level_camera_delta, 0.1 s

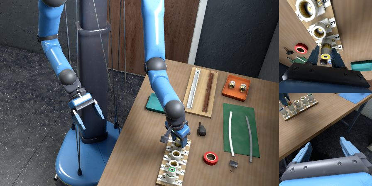R -126 1080 1110, 53 65 -55, -71 -3 -71, 94. L 253 1082 1030, 25 95 19, -66 2 75, 41. Base. Camera 1959, 5 63 78, 100 -8 0

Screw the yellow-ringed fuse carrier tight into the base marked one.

R500499501500500500500 L500502501478460519500 B500500500
